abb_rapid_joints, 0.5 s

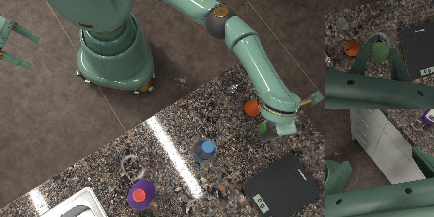R joints 78 44 -44 129 -105 84 -58, 399 -48 215, 9 79 -60, 88 22 42, 110. L joints 133 60 -118 33 -149 121 31, 436 748 218, -13 40 -91, 95 31 0, 35. Torso joints 278. Camera 702 436 1125, -23 -5 -97, -22 98 0
T_ROB_R: MoveAbsJ [78.5,43.7,-43.7,128.7,-104.7,83.8,-58.0], vmax, fine, tool0;
T_ROB_R: g_MoveTo 110.0;
T_ROB_L: MoveAbsJ [133.3,60.2,-117.7,32.8,-148.9,121.4,31.2], vmax, fine, tool0;
T_ROB_L: g_MoveTo 34.8;
Set_torso [277.7];

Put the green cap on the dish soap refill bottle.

T_ROB_L: MoveAbsJ [130.9,60.7,-116.3,31.2,-147.6,118.2,31.9], vmax, fine, tool0;
T_ROB_L: g_MoveTo 1.1;
